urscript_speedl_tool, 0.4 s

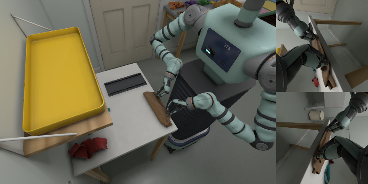R 141 691 495, -66 75 -11, 16 0 -99, 0, tips 13 34 105, 16 45 106, 5 40 105. L 199 691 371, -52 74 -42, 63 0 -78, 0, tips 14 -34 105, 18 -46 106, 4 -39 106. Base. Camera 709, 2 80 59, 100 -3 0

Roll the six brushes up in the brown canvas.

speedl(in_tool([0.002, -0.008, 0.000, 0.00, 0.00, 0.00]), a=5) # right
rq_move(254) # right
set_thumb([-0.003, -0.045, 0.013]) # right
set_index([0.002, 0.032, 0.008]) # right
set_middle([-0.001, 0.034, 0.005]) # right
speedl(in_tool([-0.001, 0.008, 0.000, 0.01, -0.01, -0.01]), a=5) # left
rq_move(246) # left
set_thumb([-0.004, 0.047, 0.014]) # left
set_index([0.001, -0.028, 0.008]) # left
set_middle([-0.003, -0.036, 0.005]) # left
set_base([0.000, 0.000, 0.000])
